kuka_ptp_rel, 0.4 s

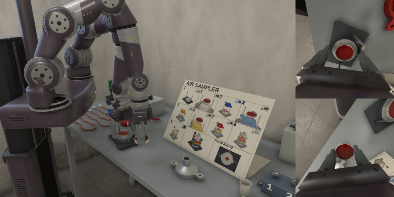R joints -12 25 29 116 -1 9 13, 352 -126 115, 1 0 -100, 0 100 0, 56. L joints -33 36 34 120 2 -9 -23, 265 59 47, -1 1 -100, 81 59 0, 92. Torso joints 820. Base. Camera 374 -893 523, 1 95 -31, 100 -2 -3

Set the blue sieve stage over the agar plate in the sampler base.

R: PTP_REL {A1 -0.04, A2 -0.02, A3 0.01, A4 0.03, A5 -0.06, A6 -0.01, A7 0.09}
R: GRIP(53.0)
L: PTP_REL {A1 2.76, A2 -9.27, A3 -2.91, A4 7.13, A5 -4.36, A6 4.80, A7 1.53}
